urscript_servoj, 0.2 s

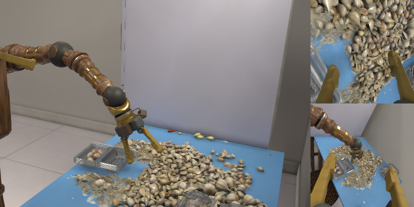R joints 157 50 51 131 67 22 54, 449 -87 367, 70 63 -33, 71 -68 21, 100. L joints 108 -6 23 43 137 39 128, 728 108 67, 53 3 -85, 85 4 53, 100. Torso joints 205. Camera 1131 -857 589, -34 89 -31, 93 38 5
servoj([2.7338, 0.8779, 0.8814, 2.2824, 1.1764, 0.3859, 0.9496]) # right
rq_move(0) # right
servoj([1.8828, -0.0962, 0.4070, 0.7550, 2.3853, 0.6815, 2.2273]) # left
rq_move(0) # left
set_torso([0.205])

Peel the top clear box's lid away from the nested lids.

servoj([1.9133, -0.0924, 0.4062, 0.7952, 2.3849, 0.6813, 2.2402]) # left
